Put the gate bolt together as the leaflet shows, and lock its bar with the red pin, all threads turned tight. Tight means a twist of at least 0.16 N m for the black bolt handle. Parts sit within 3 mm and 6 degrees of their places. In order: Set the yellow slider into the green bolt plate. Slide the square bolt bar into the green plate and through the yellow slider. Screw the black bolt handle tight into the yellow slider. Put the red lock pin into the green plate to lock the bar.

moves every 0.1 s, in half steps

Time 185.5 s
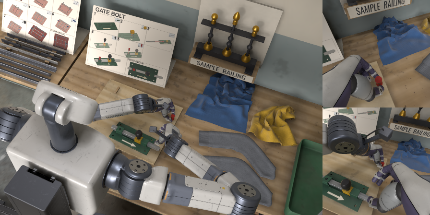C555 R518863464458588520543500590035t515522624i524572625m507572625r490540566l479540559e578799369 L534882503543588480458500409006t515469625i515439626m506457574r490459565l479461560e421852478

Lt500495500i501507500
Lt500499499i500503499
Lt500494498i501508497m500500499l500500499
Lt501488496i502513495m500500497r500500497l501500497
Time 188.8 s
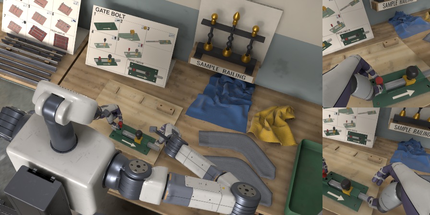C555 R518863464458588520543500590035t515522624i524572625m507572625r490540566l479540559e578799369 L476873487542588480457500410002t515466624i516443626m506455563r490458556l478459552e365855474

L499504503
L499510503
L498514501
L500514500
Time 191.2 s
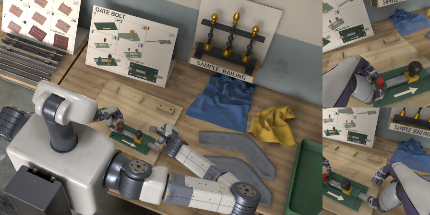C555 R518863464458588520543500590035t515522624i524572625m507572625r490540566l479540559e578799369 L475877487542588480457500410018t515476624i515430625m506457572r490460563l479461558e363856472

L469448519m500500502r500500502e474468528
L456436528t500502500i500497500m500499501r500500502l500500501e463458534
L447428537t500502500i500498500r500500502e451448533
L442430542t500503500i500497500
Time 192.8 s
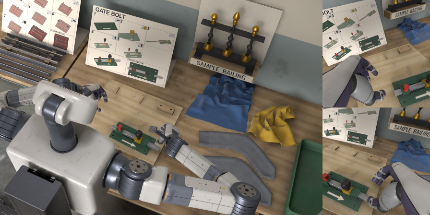C555 R518863464458588520543500590035t515522624i524572625m507572625r490540566l479539559e578799369 L458855499542588480457500410024t515480624i515426625m507456575r490460566l478461560e346838481

hold
hold
hold
hold
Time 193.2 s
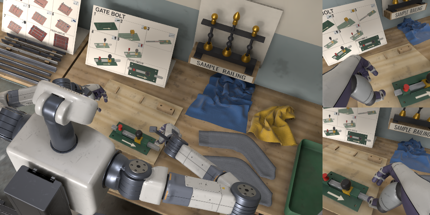C555 R518863464458588520543500590035t515522624i524572625m507572625r490540566l479540559e578799369 L458855499542588480457500410024t515480624i515426625m507456575r490460566l478461560e346838481

done
